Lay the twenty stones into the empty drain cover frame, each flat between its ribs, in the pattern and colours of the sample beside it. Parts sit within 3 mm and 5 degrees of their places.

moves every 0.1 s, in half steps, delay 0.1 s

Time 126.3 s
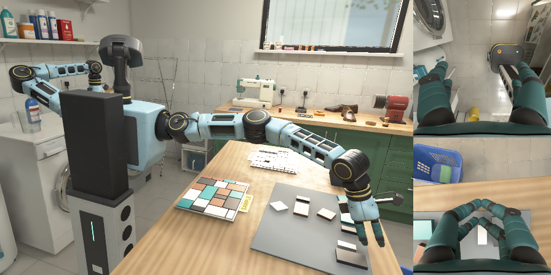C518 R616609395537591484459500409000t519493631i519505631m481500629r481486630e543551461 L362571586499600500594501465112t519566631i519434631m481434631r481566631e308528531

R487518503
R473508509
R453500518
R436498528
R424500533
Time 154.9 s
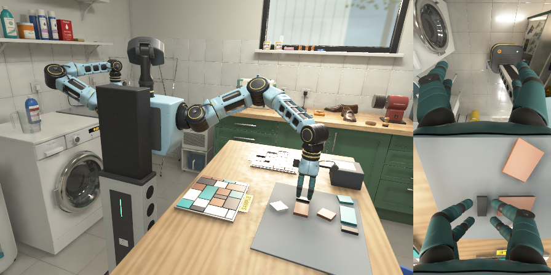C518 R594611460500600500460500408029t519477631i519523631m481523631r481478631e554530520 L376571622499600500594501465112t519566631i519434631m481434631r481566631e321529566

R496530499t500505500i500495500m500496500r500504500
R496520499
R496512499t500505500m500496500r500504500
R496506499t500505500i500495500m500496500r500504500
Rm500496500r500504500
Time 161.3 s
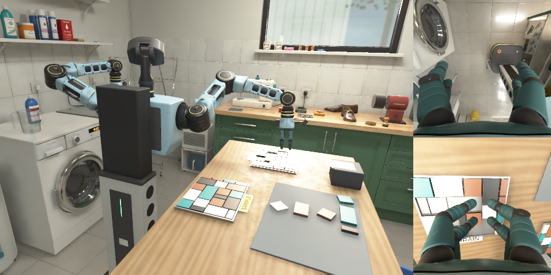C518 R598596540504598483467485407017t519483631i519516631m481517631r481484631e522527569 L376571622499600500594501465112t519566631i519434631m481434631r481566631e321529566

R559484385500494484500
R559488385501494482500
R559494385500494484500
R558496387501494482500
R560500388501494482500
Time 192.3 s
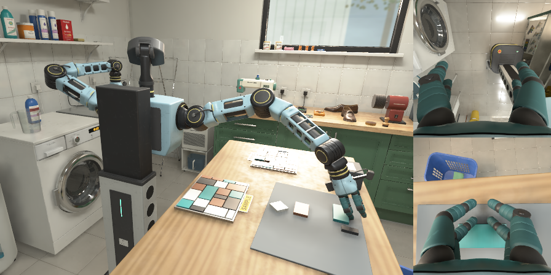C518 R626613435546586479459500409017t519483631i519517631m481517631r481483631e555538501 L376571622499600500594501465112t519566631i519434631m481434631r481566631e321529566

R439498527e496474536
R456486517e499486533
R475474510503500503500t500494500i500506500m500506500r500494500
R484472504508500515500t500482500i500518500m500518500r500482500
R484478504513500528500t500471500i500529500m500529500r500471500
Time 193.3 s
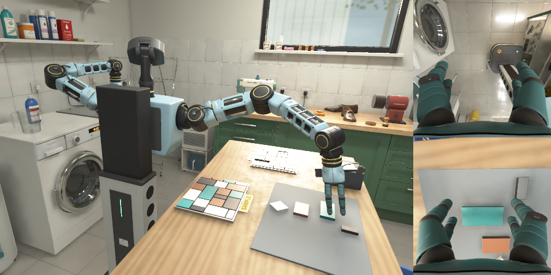C518 R612609442519598491459500409102t519440632i519558632m481558632r481442632e555536507 L376571622499600500594500465112t519566631i519434631m481434631r481566631e321529566

R478512506516500533500
R484512504511500522500
R489510501
hold
R494504500502500501500
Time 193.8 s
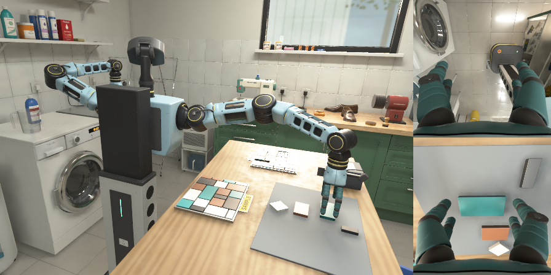C518 R609611443500600499459500409105t519439631i519560631m481560632r481440631e556543500 L376571622499600500594501465112t519566631i519434631m481434631r481566631e321529566

hold
hold
hold
hold
R495512503
R495526503
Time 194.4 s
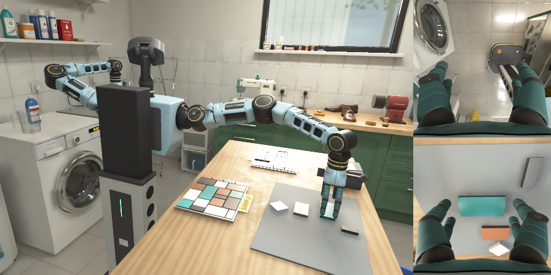C518 R609611443500600500459500409105t519439631i519560631m481560632r481440631e556544499 L376571622499600500594501465112t519566631i519434631m481434631r481566631e321529566

R495532503
R494530500t500506500i500494500m500495500r500505500
R494520498t500505500i500498500m500499500r500502500
R494512498t500507501i500489502m500490502r500511502
Rt500504500i500495500m500497500r500504500
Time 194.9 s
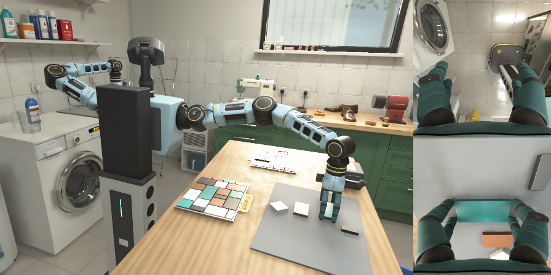C518 R609617444500600500459500409097t519444631i519557631m481558632r481443632e557545499 L376571622499600500594501465112t519566631i519434631m481434631r481566631e321529566

Rt500504499m500497499
Rt500501500i500499500m500500499r500500499
Rt500507501i500488502m500489502r500511502
Rt500514502i500476502m500477503r500522502
Rt500517501i500471501m500473502r500527501
R494496500t500517501r500526501
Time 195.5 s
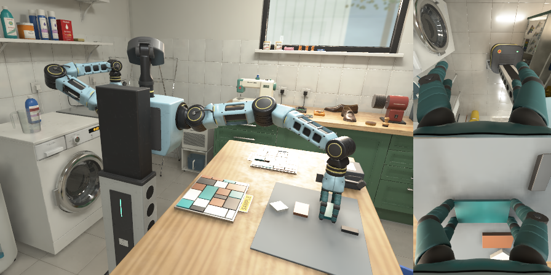C518 R609617444500600500459500409091t519447631i519554632m481554632r481447632e557546499 L376571622499600500594501465112t519566631i519434631m481434631r481566631e321529566

R494480500
R495466511
R491460531498498499500
R489462561
R486470589498498501500
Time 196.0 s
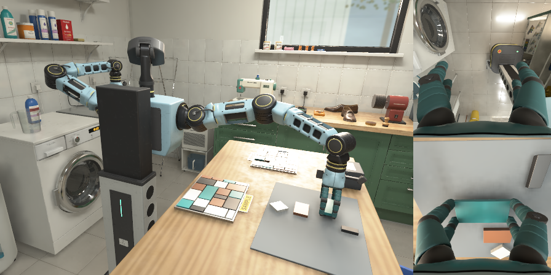C518 R609612445500600500459500409090t519447631i519554632m481554632r481447632e557543501 L376571622499600500594501465112t519566631i519434631m481434631r481566631e321529566

R486476612
R484482624
R483486630499498502500
R482488632
R482490632499498504500
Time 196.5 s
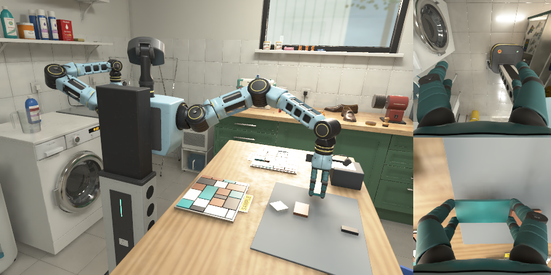C518 R606607467500600498460498408090t519447631i519554632m481554632r481447632e553530521 L376571623499600500594501465112t519566631i519434631m481434631r481566631e321529566

R482494632499498504500
R482496632
R482498632499498502500
R482500632499498502500
R483502630
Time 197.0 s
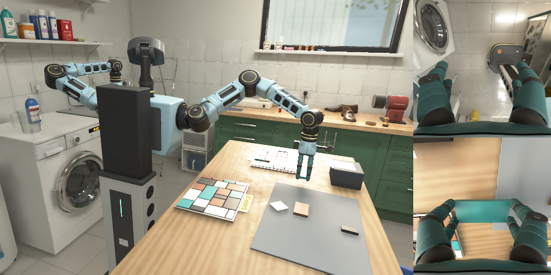C518 R604606495499600496462496408090t519447631i519554632m481554632r481447632e545524541 L376571622499600500594501465112t519566631i519434631m481434631r481566631e321529566

R485504631499498502500
R485506631499498502500
R484508633
R482510632499498502500
R482512626
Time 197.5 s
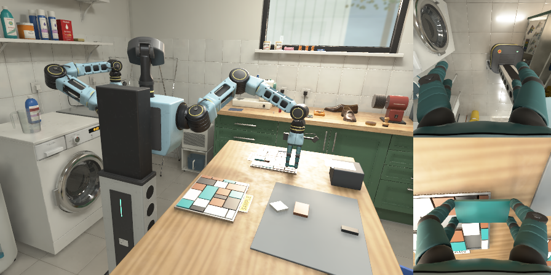C518 R601607523498600495463494407090t519447631i519554632m481554632r481447632e535524557 L376571622499600500594501465112t519566631i519434631m481434631r481566631e321529566

R483514616499498502500
R486516598500498500500
R489518576500498500500
R491518549
R493512525
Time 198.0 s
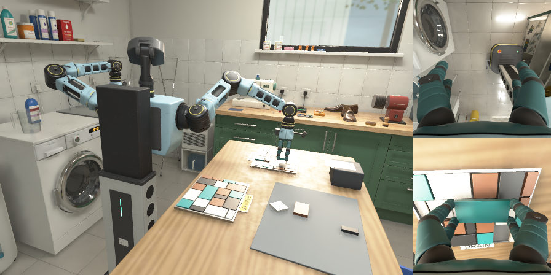C518 R599610547497600493464493407090t519447631i519554632m481554632r481447632e527528566 L376571623499600500594501465112t519566631i519434631m481434631r481566631e321529566

R495508509
hold
hold
hold
hold
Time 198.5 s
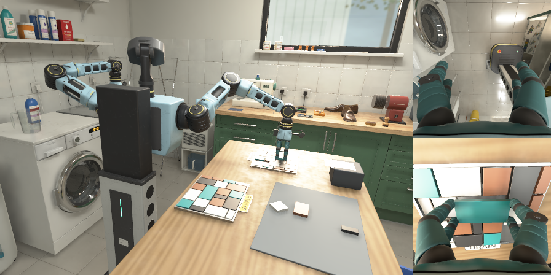C518 R598612550497600494464493407090t519447631i519554632m481554632r481447632e527529568 L376571622499600500594501465112t519566631i519434631m481434631r481566631e321529566

hold
R495498496
hold
R495498496
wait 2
R494504498
R494510498
R494514498
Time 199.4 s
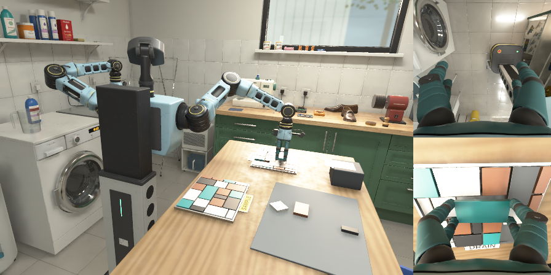C518 R598612550497600494464493407090t519447631i519554632m481554632r481447632e527529567 L376571622499600500594501465112t519566631i519434631m481434631r481566631e321529566

R494514498t500512501i500479501m500481501r500519501
R494512498t500504501i500493501m500494501r500506501
Rt500499500i500501500m500501500r500499500
Rt500497500i500503500m500503500r500497500
Rt500496500i500504500m500504500r500496500
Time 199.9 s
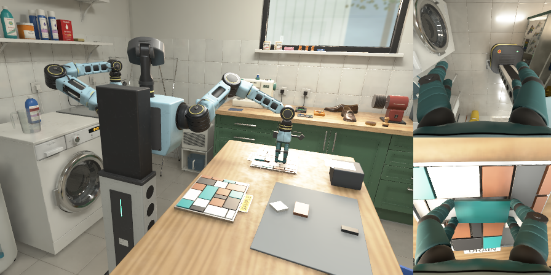C518 R598615550497600494464493407092t519446631i519555631m481555632r481446632e527530568 L376571622499600500594501465112t519566631i519434631m481434631r481566631e321529566

R496498499
Rt500496500m500501500
R496498499i500501500m500501500r500498500
Ri500501500
hold
Ri500501500r500499500
Rm500501500
Rm500501499r500499499
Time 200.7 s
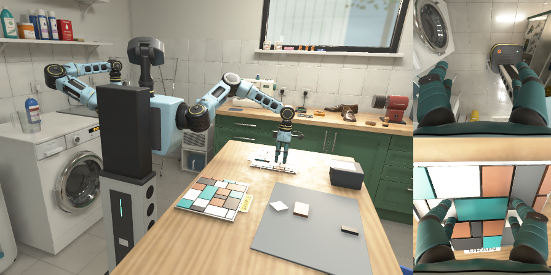C518 R598615550497600494464493407103t519440631i519560631m481560632r481440632e527530568 L376571622499600500594501465112t519566631i519434631m481434631r481566631e321529566

R496492499
R496478499
R495468486t500511500i500489500m500489500r500511500
R493468465m500488500r500512500
R490474437t500508500i500492500m500493500r500507500
R488480409502502499500t500504501i500493501m500492501r500508501
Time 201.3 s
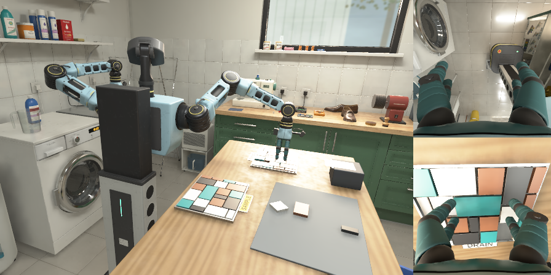C518 R598610547498600494465493407086t519449631i519552631m481551631r481449631e526528567 L376571623499600500594501465112t519566631i519434631m481434631r481566631e321529566

R485484388t500502500i500497500m500498500r500502500
R483488375t500505500i500492500m500491500r500509500
R482490370t500511500i500483500m500482500r500518500
R482492369500502500500t500502500i500497500m500496500r500504500
R482494369501502498500t500497499i500505499m500506499r500494499
